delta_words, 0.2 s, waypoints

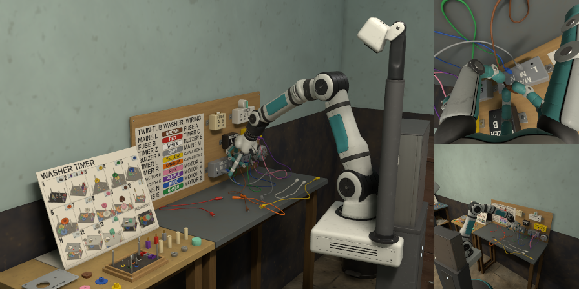R 87 603 2285, -36 84 40, -74 -52 43, 19, tips 0 -17 133, 113 -36 129, 11 14 133, -11 15 133, -113 -37 129. Base. Camera 721, 0 22 97, 100 0 0

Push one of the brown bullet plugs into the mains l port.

R left 16 down 27 near 17 tipaway 1 tipright 4 close 15t500500501i500500500m484498491r516498491l500500500 B500500500
